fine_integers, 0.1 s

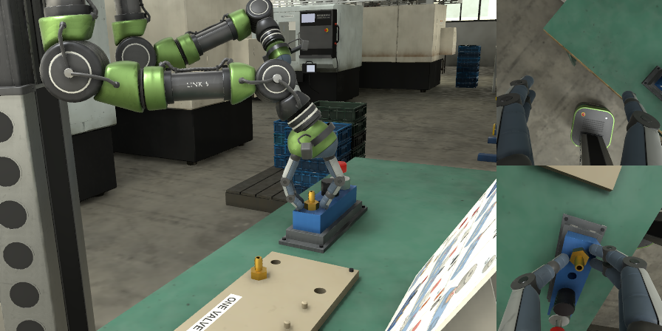R 492 -203 80, -1 0 -100, -99 17 1, 30, tips 0 -24 145, 12 23 146, -12 23 146. L 506 236 219, 37 7 -93, 8 -100 -4, 126, tips 0 75 145, 12 -74 147, -12 -74 147. Base. Camera 376 -1107 397, 0 97 -26, 100 -1 -3
49231,-20273,7951,20180,-23935,-44,2999,0,-2420,14519,1152,2295,14648,-1152,2282,14602,50637,23610,21914,-30257,-1139,-5861,12610,0,7518,14543,1152,-7408,14653,-1151,-7409,14653,0,0,0

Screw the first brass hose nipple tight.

49345,-20339,7941,21269,-23100,31,2994,0,-2403,14527,1152,2277,14640,-1151,2256,14592,50659,23609,21910,-30248,-1136,-5857,12610,0,7520,14542,1151,-7410,14652,-1151,-7410,14652,-3,-17,-1
